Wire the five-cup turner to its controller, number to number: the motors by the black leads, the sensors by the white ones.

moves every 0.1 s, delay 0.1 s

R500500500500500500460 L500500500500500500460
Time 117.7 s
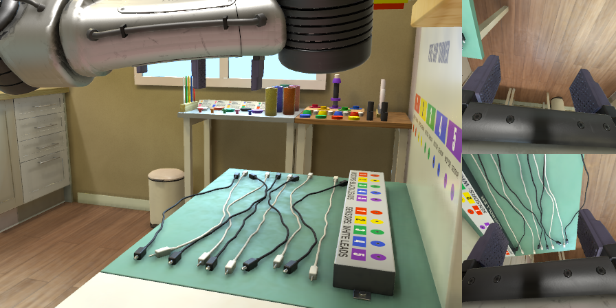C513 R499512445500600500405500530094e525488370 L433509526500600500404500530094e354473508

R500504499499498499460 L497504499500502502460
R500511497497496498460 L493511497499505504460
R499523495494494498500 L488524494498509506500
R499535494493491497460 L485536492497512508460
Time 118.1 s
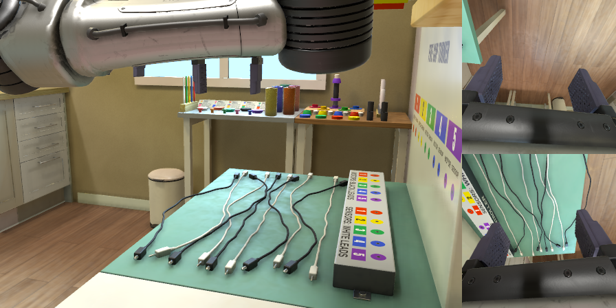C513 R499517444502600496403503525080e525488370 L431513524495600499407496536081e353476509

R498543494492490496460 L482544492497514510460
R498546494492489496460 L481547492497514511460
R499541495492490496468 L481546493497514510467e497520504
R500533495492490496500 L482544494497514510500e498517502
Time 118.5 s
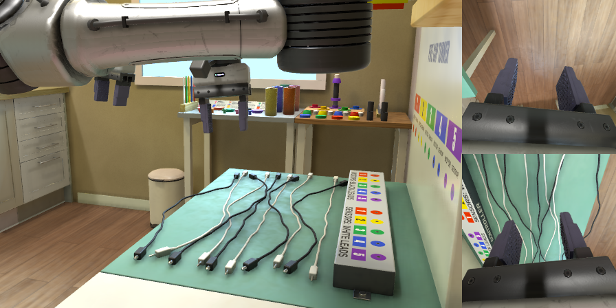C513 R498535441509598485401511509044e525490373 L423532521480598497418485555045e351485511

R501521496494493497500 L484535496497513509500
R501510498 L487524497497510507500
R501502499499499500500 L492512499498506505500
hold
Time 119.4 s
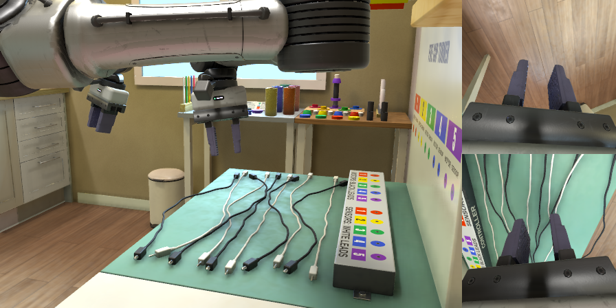C513 R499541440513597480401513502030e525490375 L417544520469595497429479567030e351490511

B507500486
B511500479
B515500472
B519501465
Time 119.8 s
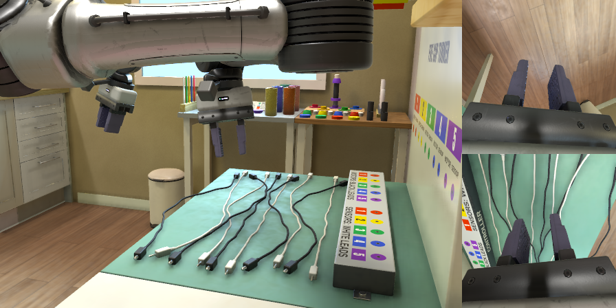C513 R501541437512597479401513506030e525490371 L424544521469595498432479570030e356490514

B523502458
B527502451
B531503445
B535506440
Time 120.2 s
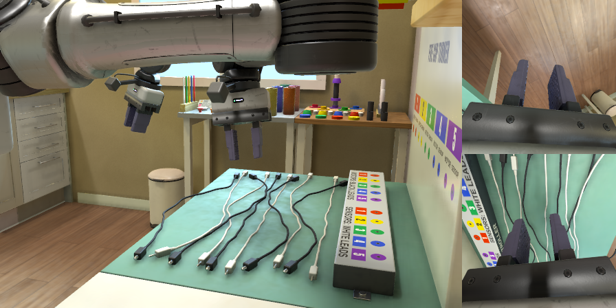C513 R509541429509597478403513521030e523490360 L445544523469595503443479580030e379490528

B538508436
B542510431
B545513426
B548517422
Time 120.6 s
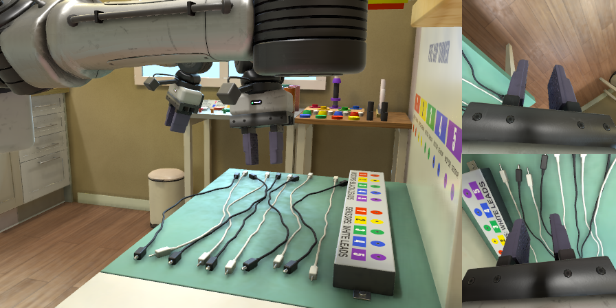C513 R516541420504597477409513540030e515490349 L472544524470595509460479589030e407490542

B549521419
B550525417
B551528415
L500500500 B551532414
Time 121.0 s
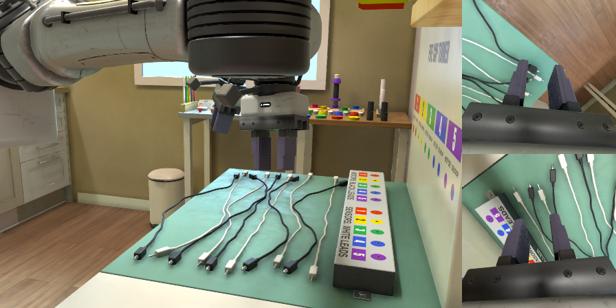C513 R517541410498597477421513560030e500490342 L499544523473595516483479596030e441490555

B549536413
B546540412
B543542412
B540544414
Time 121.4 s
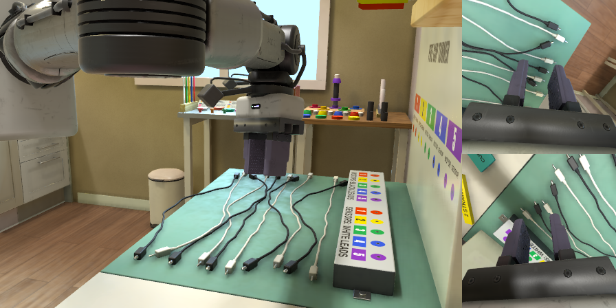C513 R510541404492597478439513578030e476490342 L522544517478595522508479597030e474490564

R501500500 B537545416
B532545418
B527545420
B523543423
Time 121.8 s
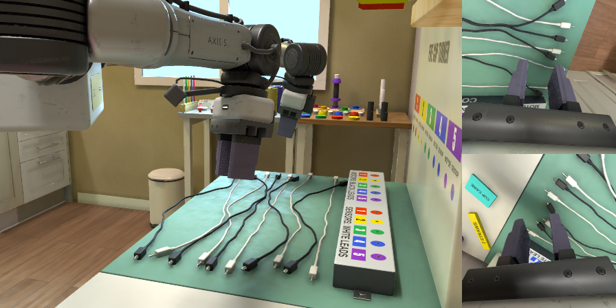C513 R500541402488597480457513589030e456490347 L535544510483595527528479594030e494490565

B520541427
B516539432
B512537437
B509533442
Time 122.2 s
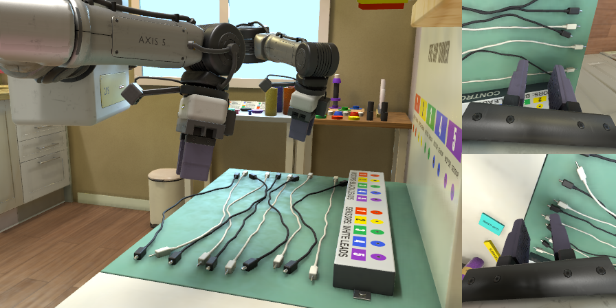C513 R484541402484597483477513596030e430490358 L541544500489595529547479586030e514490563

B507529448
B505525454
B503521460
B502517467
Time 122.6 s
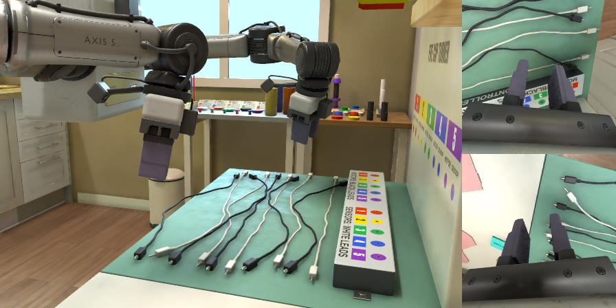C513 R471541404482597485491513599030e410490369 L541544493494595531559479578030e525490558

B501513474
B501510481
B500506488
hold
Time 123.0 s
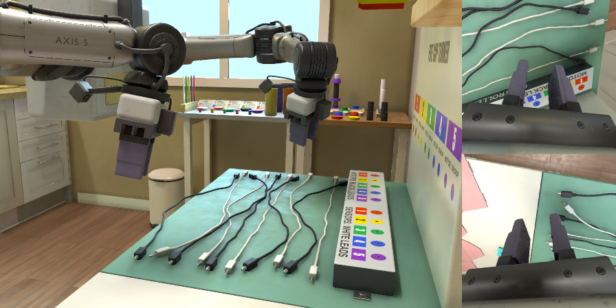C513 R463541405481597487498513599030e400490375 L540544489496595531565479573030e529490555

hold
hold
hold
hold
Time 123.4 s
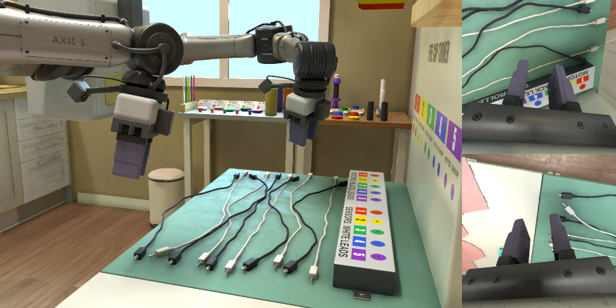C513 R463541405480597487499513599030e398490376 L540544488496595531565479573030e530490554

hold
hold
hold
R504499498499497503500 L501499505503504501500
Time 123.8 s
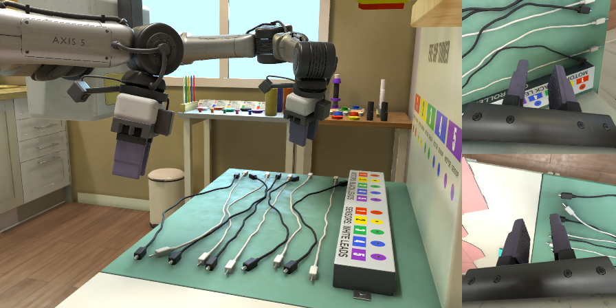C513 R463541405480597487499513599030e398490376 L540544488496595531565479573030e530490554

R510497497497493506500 L502497511505508501500
R522495496495489509500e538483499 L503495515508512502500e499485501
R532494496494486511500e551479502 L504493519510515502500e497473500
R538493496494485511500e557476506 L505492520510516502500e496472499
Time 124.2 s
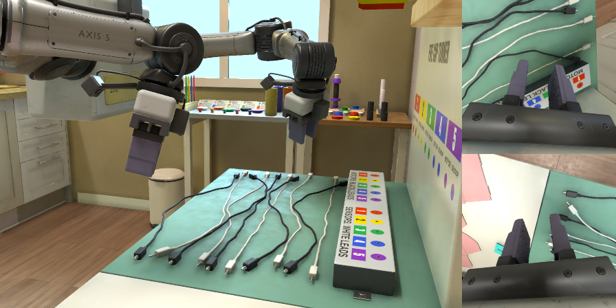C513 R471539403472593477483518597030e413484376 L541542494500591541576474559030e529484555

R540491495494486511500 L507492520510516503500e496476500
R542490495494486511500 L507492519511516503500e495477499
R543492495494486512500 L508491518511516503500e496482500
R544496495494486512500 L508491517511516503500e496484501
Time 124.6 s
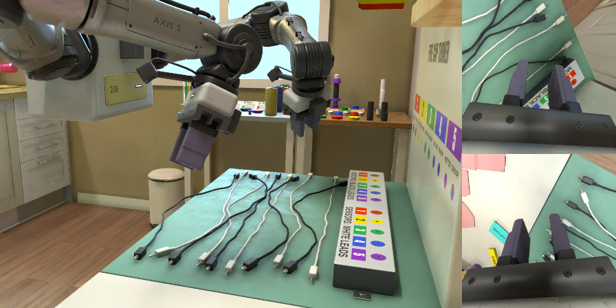C513 R488536401463585463460521589030e436474382 L544539503507584554589470535030e527475555

R545503495494485511500 L509491517510516502500e495482499
R546511495494485511500 L509491516510516502500e495483499
R544518496494485511500 L510490514510516502500e497488500
R537522499494486511500 L511490513511516503500e498492501
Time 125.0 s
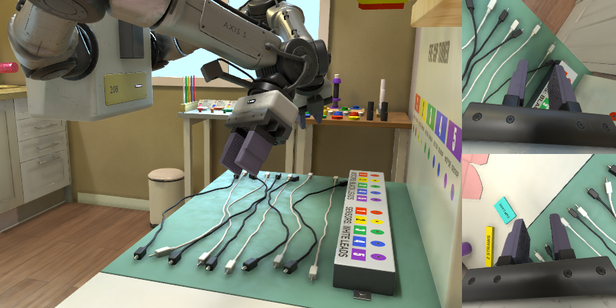C513 R507539400459575448439520577030e458474392 L548535509518576563595470509030e526469555

R527522502494486511500 L512492512511516503500e498493501
R518522505494485511500 L513500510510516502500
R513522508494485511500 L514507508510516502500
R512522510494485511500 L515516507511516503500
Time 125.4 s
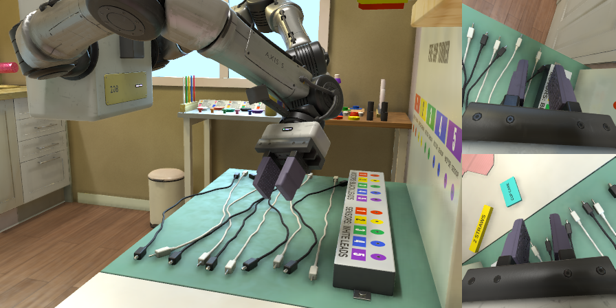C513 R516547401459564435423515563030e469478399 L553534513529568567595473486030e525467555

R513521510494485511500 L516522506511516503500
R514521510494485512500 L516525505510517502500
R514521510494486511500 L516525504510517502500
R512521508496489509500 L516525502510516502500
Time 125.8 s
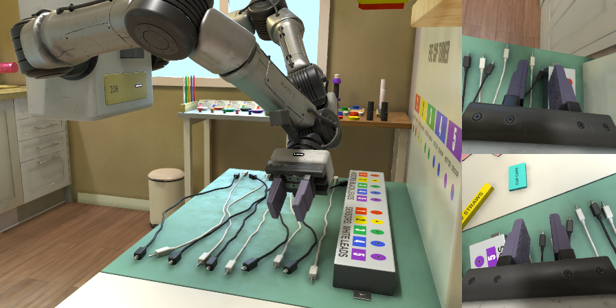C513 R522558406466550420409504542030e481485411 L560544516545557568588482457030e526473552

R508521504497492506500 L516526500510516502500
R504516501498496503500 L516526499510516502500
R501510500 L515526498510516503500
L514526497509515503500e503525497
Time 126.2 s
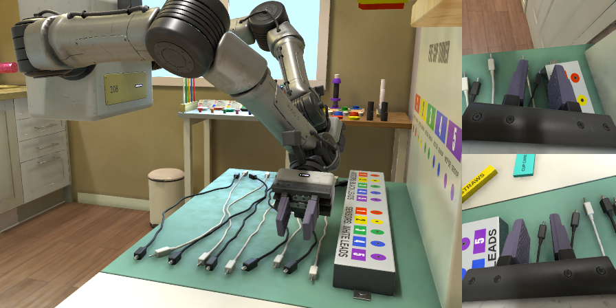C513 R525564407469545416406500535030e485490414 L566553516557550566578492438030e526479549

R500501499 L512526496508513502500e504529501
L507522498505508501500e503524503
L503515500e501515500
Re501498502 L501507500e501507500
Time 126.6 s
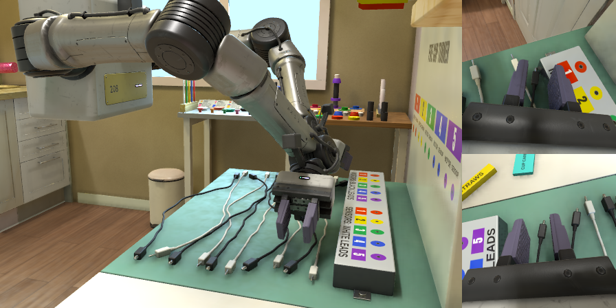C513 R524565407469545417406500535030e485491414 L570564515565546561568501427030e528491549

Le501504502
L500500500
hold
hold
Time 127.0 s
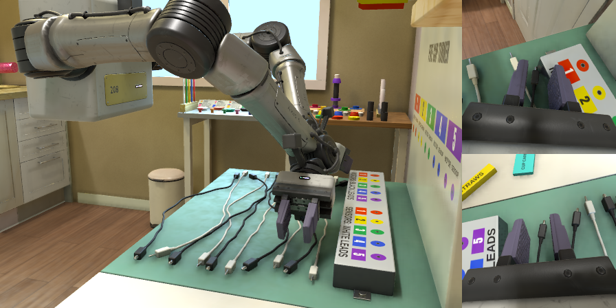C513 R525565407469545417406500535030e485491415 L570565515565546561568501427030e528492549

hold
R502505498500501500489 L500500500500496500481
R504510496500502500500 L500501500500492499500
R503518497500502500500 L500504500500493499500
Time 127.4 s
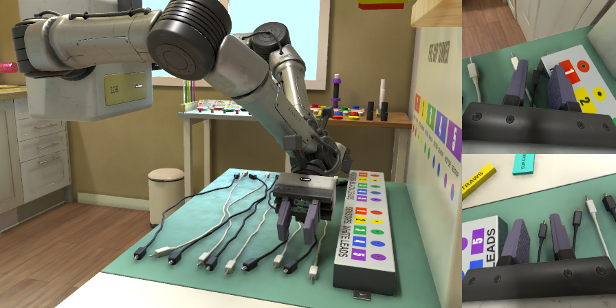C513 R525567406467545417407500536030e486492415 L570565515562546564572500431024e527493548

R501522499 L500509500
R500520500 L500517501500499500500
R500514501 L500522500
R500507500 L500519499
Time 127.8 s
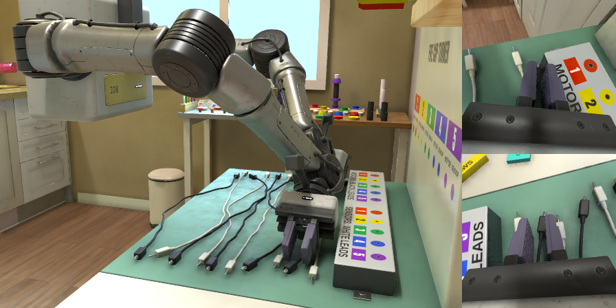C513 R526574406467545417407500537019e487499417 L570571515560545566574500433011e527499546

R500502500500500500503 L500513499
R498501500
R497501501 L500502501
hold
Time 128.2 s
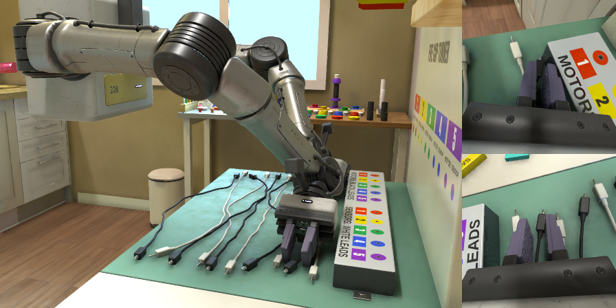C513 R525575406467545417407500537022e487499417 L570574515560545566574500433011e526502546

L500502501500500500489
hold
hold
hold
hold
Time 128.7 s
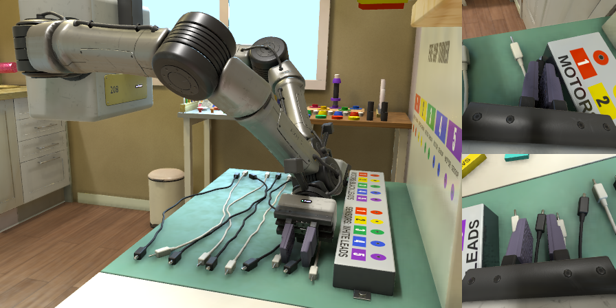C513 R525575406467545417407500537022e487499417 L570574515560545567574500433005e526502546

hold
R498502500 L499500500
R498502499 L498496501
R497502497 L494494503499496500500
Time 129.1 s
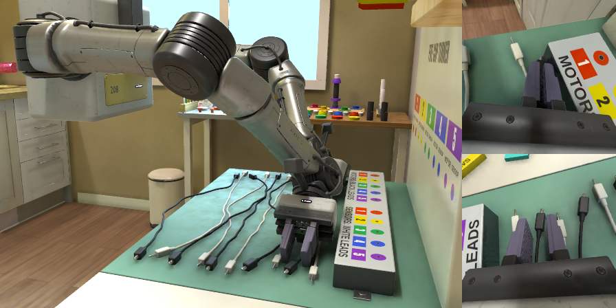C513 R525575406467545417407500537022e487499417 L570573515560545566574500433004e526501546

R496502495 L487494507500490500500
R495502492 L481497509500484501500
R494502491 L476500510500481501500
R495503491 L478501509500482500500
